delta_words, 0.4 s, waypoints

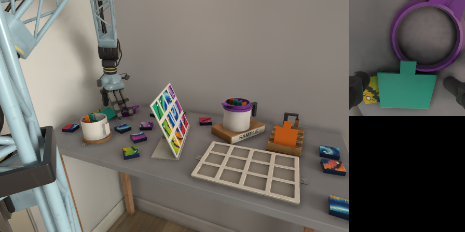R -324 375 1040, -13 99 10, 67 16 -72, 102, tips 0 -63 176, 30 122 159, 0 61 178, -30 125 157. Base. Camera 420, -2 39 92, 100 5 0

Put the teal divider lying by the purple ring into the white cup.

R left 2 down 14 open 1t500499500i500503497m500500500r500500500 B500500500
